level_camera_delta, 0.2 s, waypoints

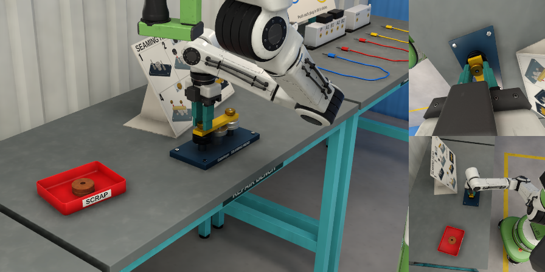R 5 697 1544, 0 100 0, -69 0 72, 29. Base. Camera 797, 1 43 90, 100 -1 0

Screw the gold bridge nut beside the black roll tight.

R500500500500554500490 B500500500
